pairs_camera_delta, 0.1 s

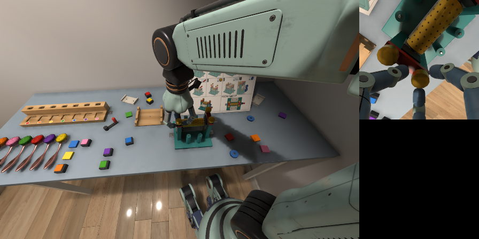R -4 4 444, 1 61 79, 27 76 -59, 33, tips 0 -24 146, 21 12 147, -21 12 147. Base. Camera 507, 0 -60 -80

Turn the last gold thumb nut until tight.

position x=+0 y=+0 z=+0 rotation rx=-0.3 ry=-7.1 rz=-8.9 grip=-10 thumb thumb_x=+0 thumb_y=+4 thumb_z=+0 index index_x=-4 index_y=-3 index_z=+0 middle middle_x=+5 middle_y=-3 middle_z=+0 | base forward=+0 left=+0 turn_left=+0.0
